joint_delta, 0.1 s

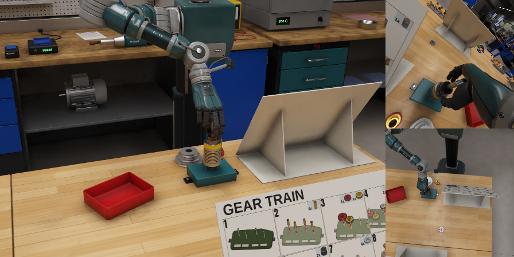R joints 115 40 -125 117 58 -55 84, 540 -81 1019, 1 1 -100, 99 10 1, 49, tips 15 15 124, 24 78 125, 6 78 125, -10 40 66, -21 39 60. Torso joints 735. Base. Camera 1737 -420 1583, -89 21 -41, 22 97 1

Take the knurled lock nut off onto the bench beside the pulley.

R482416528475539309762500t500500500i500500500m500500500r500500500l500500500 B500500500
